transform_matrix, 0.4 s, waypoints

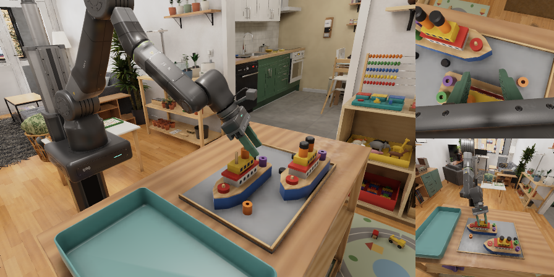R 717 237 956, 50 28 -82, 39 -92 -8, 45. Base. Camera 1042 -306 1271, -63 66 -41, 74 67 -6
matrix: 0.776 0.386 0.499 0.717 0.276 -0.919 0.281 0.237 0.567 -0.080 -0.820 0.956; gripper: 0.045
base: 0.000 0.000 0.000

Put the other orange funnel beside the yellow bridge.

matrix: 0.721 0.329 0.610 0.749 0.175 -0.938 0.299 0.249 0.670 -0.109 -0.734 0.962
